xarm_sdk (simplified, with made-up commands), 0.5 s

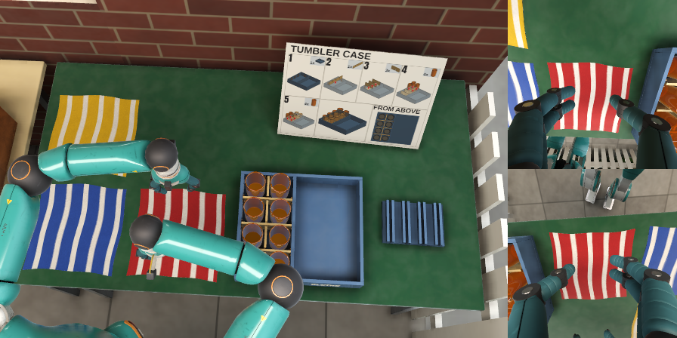R 373 5 151, -1 1 -100, -35 94 1, 50, tips 0 -34 145, 12 33 146, -12 33 147. L 541 58 148, 0 0 -100, 35 -94 0, 50, tips 0 34 146, 12 -33 146, -12 -33 146. Base. Camera 246 -309 1461, 30 15 -94, 41 -91 -1
right.set_servo_cartesian([373.4, 5.3, 151.0, 179.6, -0.2, -159.4])
right.set_gripper_position(335)
right.move_thumb(0.0, -34.0, 145.3)
right.move_index(11.5, 33.0, 146.5)
right.move_middle(-11.5, 32.7, 146.6)
left.set_servo_cartesian([540.6, 57.9, 147.9, -179.9, 0.0, 20.8])
left.set_gripper_position(336)
left.move_thumb(0.0, 34.0, 145.7)
left.move_index(11.5, -32.6, 146.3)
left.move_middle(-11.5, -33.2, 146.5)
base.move(0.0, 0.0, 0.0)

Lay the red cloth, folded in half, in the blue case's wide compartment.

right.set_servo_cartesian([374.6, 7.8, 58.3, 179.5, -0.1, -159.4])
right.move_thumb(0.0, -34.8, 145.4)
right.move_index(11.5, 32.9, 146.6)
right.move_middle(-11.5, 32.6, 146.6)
left.set_servo_cartesian([539.4, 61.9, 54.0, -179.9, -0.1, 20.8])
left.set_gripper_position(338)
left.move_thumb(0.0, 34.2, 145.8)
left.move_index(11.5, -32.7, 146.2)
left.move_middle(-11.5, -33.4, 147.2)
base.move(0.1, -0.1, 0.0)
